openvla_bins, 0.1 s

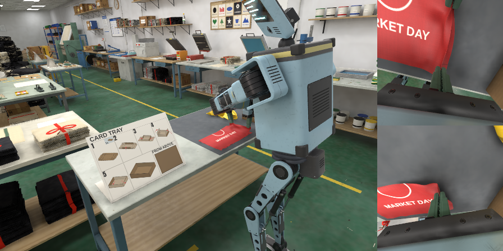R 302 -29 1604, 26 96 9, 74 -26 63, 2. L 399 3 1515, 0 92 40, 74 -26 62, 2. Base. Camera 1474, -5 -92 -40

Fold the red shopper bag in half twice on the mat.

120 117 119 130 127 130 1 121 118 117 130 128 126 10 128 128 128
